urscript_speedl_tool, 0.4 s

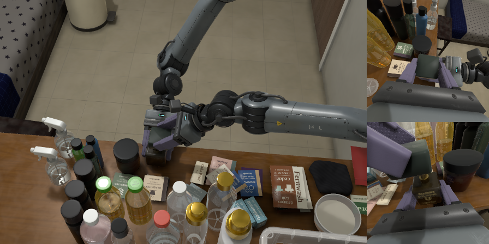R -64 973 605, -14 34 -93, -99 0 15, 58. L -46 880 603, -73 68 9, 13 0 99, 53. Base. Camera 1000, 1 80 59, 100 -1 0

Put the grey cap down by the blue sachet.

speedl(in_tool([0.000, 0.000, 0.000, 0.00, 0.00, 0.00]), a=5) # right
rq_move(149) # right
speedl(in_tool([0.009, -0.001, -0.011, 0.00, 0.00, 0.00]), a=5) # left
rq_move(149) # left
set_base([0.000, 0.000, 0.000])
